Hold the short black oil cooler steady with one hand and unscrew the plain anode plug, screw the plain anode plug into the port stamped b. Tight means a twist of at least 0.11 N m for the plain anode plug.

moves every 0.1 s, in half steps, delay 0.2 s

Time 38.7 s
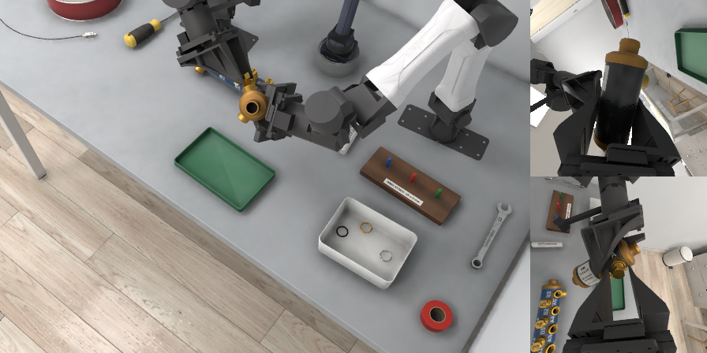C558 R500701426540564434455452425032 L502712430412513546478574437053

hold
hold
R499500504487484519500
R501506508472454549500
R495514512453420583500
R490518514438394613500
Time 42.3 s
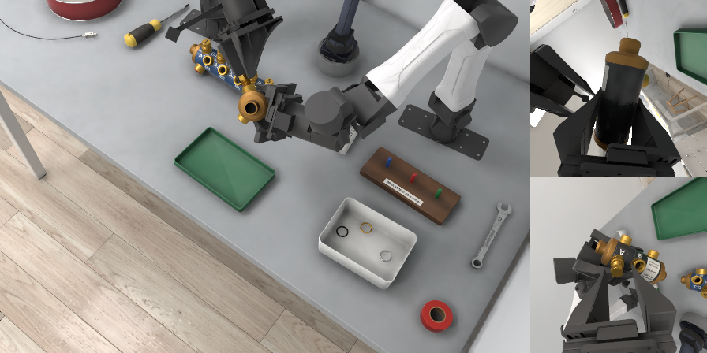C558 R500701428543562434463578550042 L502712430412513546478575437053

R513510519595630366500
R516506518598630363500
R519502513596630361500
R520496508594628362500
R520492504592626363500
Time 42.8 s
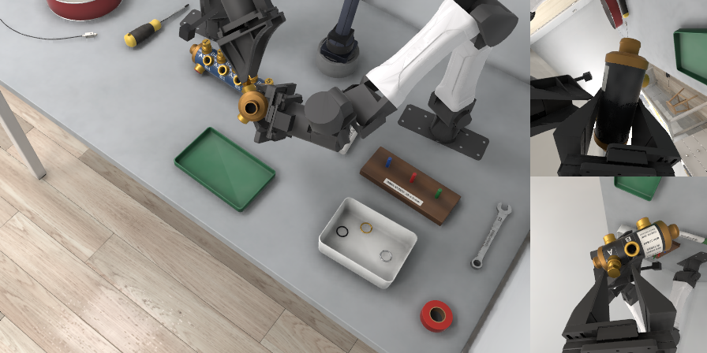C558 R501700427542563435552542574042 L502712430412513546478575437053

R519486500592626363500
R515488495590624363500
R513494487588624364500
R509494489580616371500
R506488492569606383500
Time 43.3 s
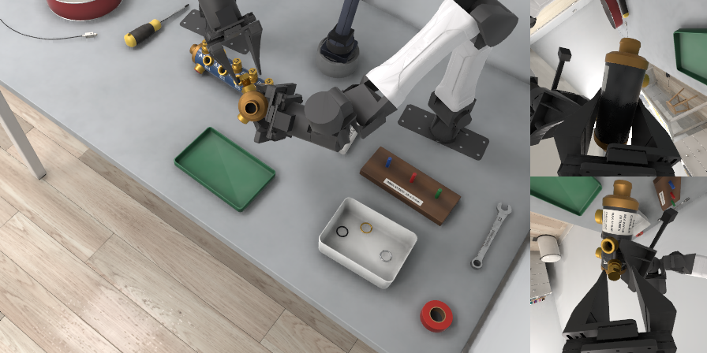C558 R501700427542562434591465525042 L502712430412513546478575437053

R501494497555586404490
R497496505537562433500
R498488507
hold
R501482504
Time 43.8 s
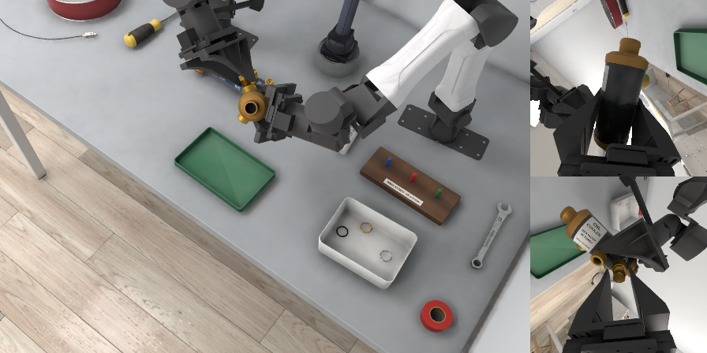C558 R500702426541564435561428467032 L502712430412513546478575437053

hold
hold
hold
hold
R501492502497500497477
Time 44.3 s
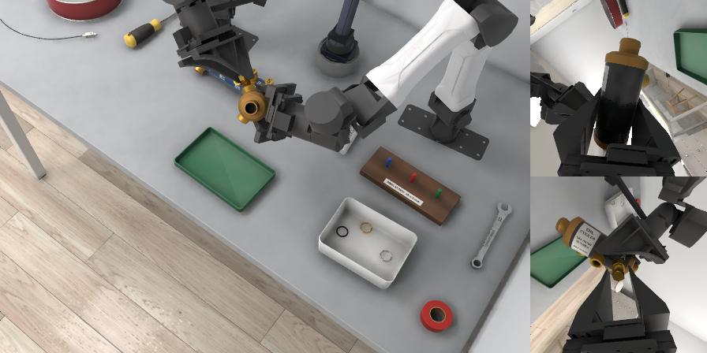C558 R500701427541563433551424459032 L502712430412513546478575437053

hold
hold
hold
R499494503494496502500
R495504504483472531500
R487514506469442565500
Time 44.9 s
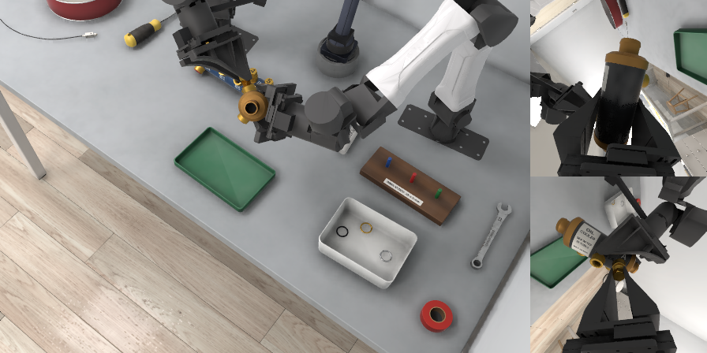C558 R500701427541563433551424459017 L502712430412513546478575437053

R482516504451414596500
R477514499440396619500
R471506495430384632500
R470498491423380639500
R468496493422378641500
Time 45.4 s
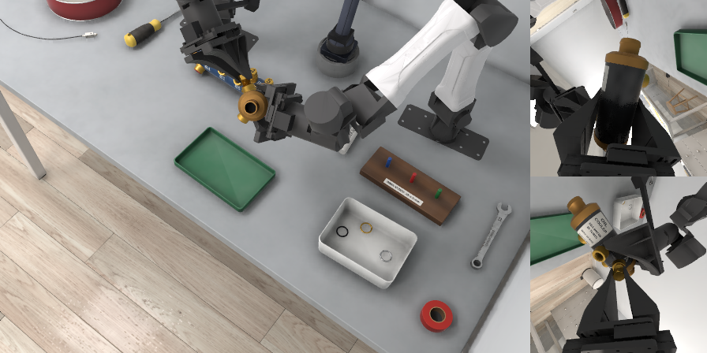C558 R500701427541563434583444498017 L502712430412513546478575437053

R471494495422376641500
R474486492420376642500
R478476490416376643500
R482470489414376642500
R486462490411376640500
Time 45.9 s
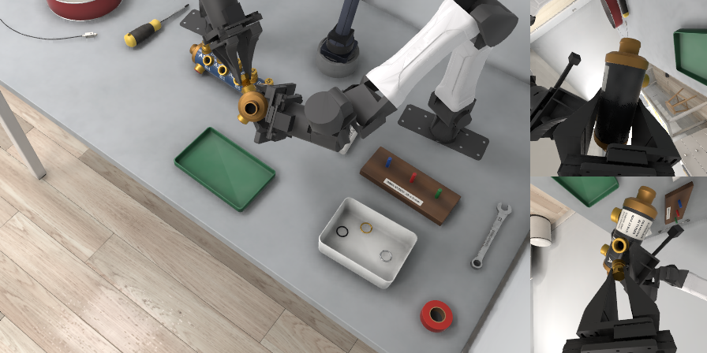C558 R499701427540564434581508558017 L502712430412513546479575438053

R492458494410376637500
R496456499413378632500
R497456503419386619500
R499462504427400604500
R503474501445424577500
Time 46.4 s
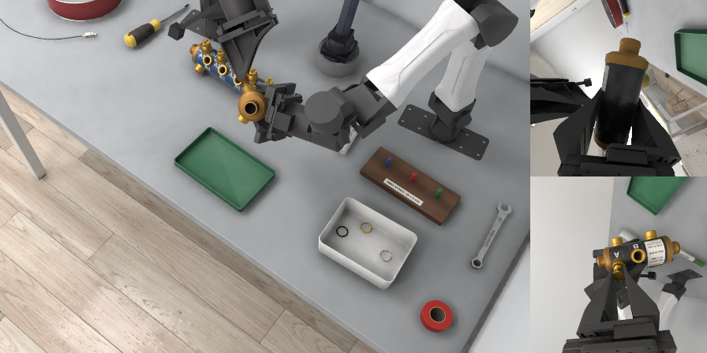C558 R498699428539564434501571570017 L502712430412513546479575438053

R503484501462450550500
R502488499
hold
R502490499
hold
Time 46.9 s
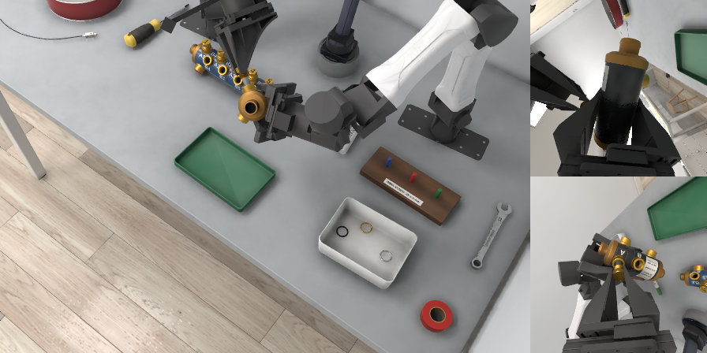C558 R498698428539564434459576550017 L502712430412513546478575438053

R503488501
R501478515495494497500
R495466529498492494500
R491456549501492489500
R488446567505492482500
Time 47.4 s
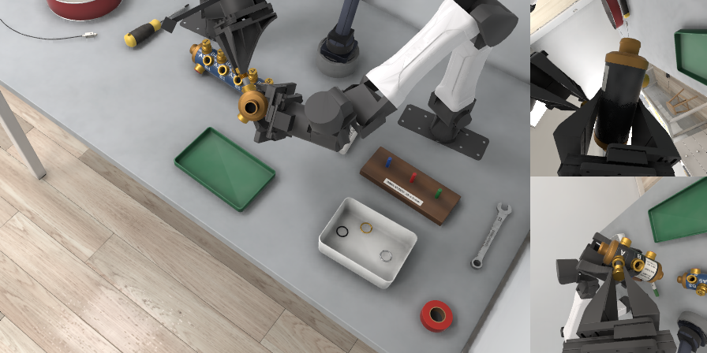C558 R498698429539564434457576548017 L502712430412513546478575438053

R491444576511494463500
R498454577520498445500
R501480563534502424500
R505506547546506409500
R502522537552510401500
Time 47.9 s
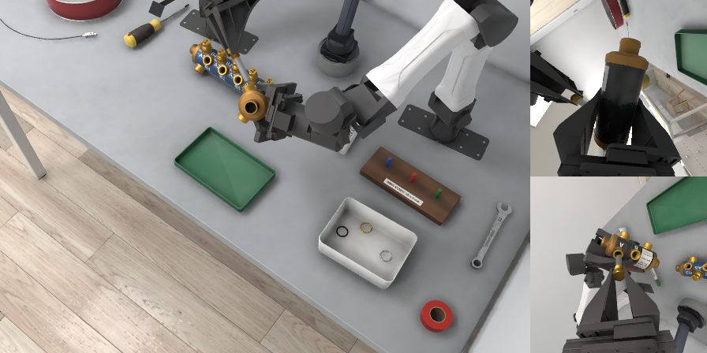C558 R493692437548560436469579552017 L502712431412513547478575438053

R499532530554512400500
R497534524552514403500
R494534521549516410500
R487538511541518426500
R482536497530518444500
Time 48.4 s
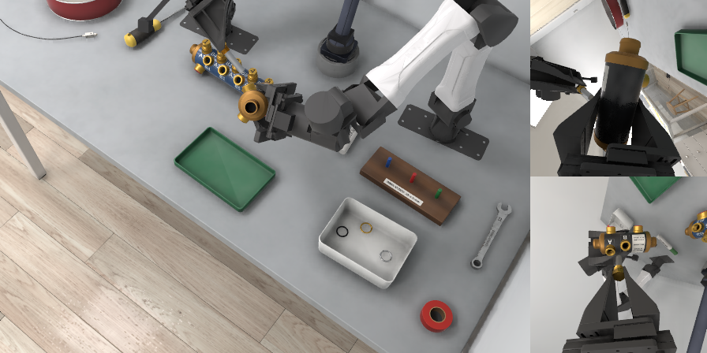C558 R489696440565550442507571570017 L502712431412513547478575438053

R492526490516512465500
R505514484505506484500
R514504485
R517498488495498497500
hold
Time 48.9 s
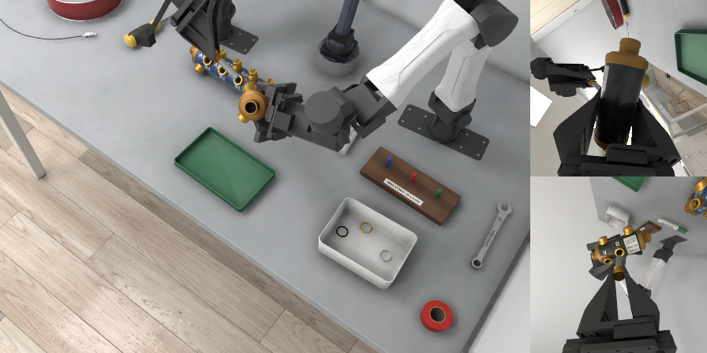C558 R486702441571542443530554578017 L502712431412513547478575438053

hold
R505498496
hold
hold
R504498494494500502500
R504498492
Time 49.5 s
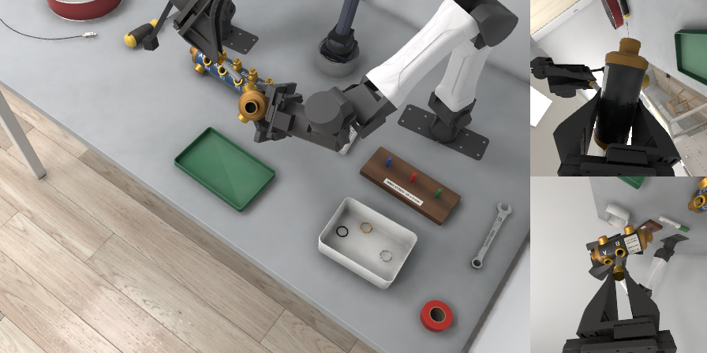C558 R488702440572541444530555578017 L502712431412513547478575438053

R507502489495502504500
R509504489
R510506492
R510506497497500503500
hold
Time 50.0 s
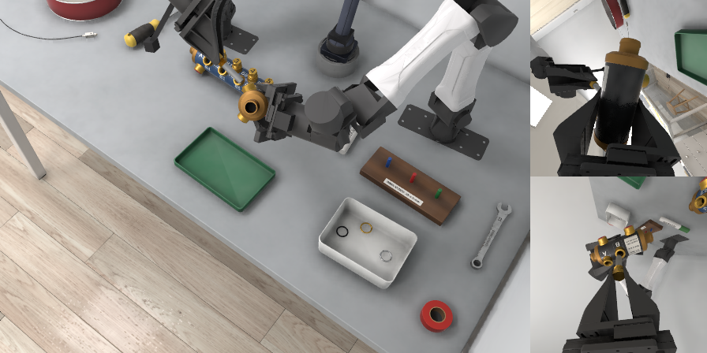C558 R489703439572542444530555578017 L502712431412513547478575438053

hold
R502496499
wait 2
R502494493494502502500
R503494489493504504500
R508496485
R511498484492504502500
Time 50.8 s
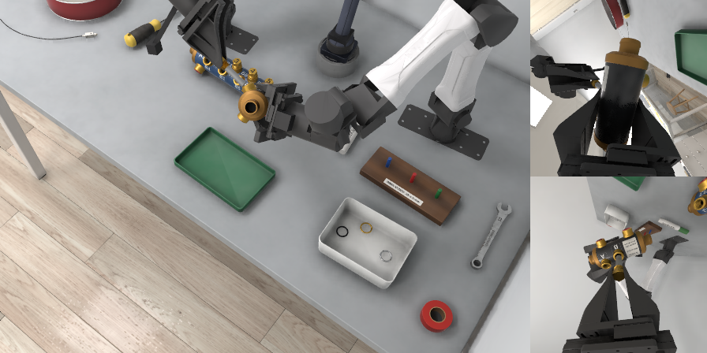C558 R489704439571542444529554579017 L502712431412513547478575438053

R513498487494502502500
R512498492
R509496495
hold
hold
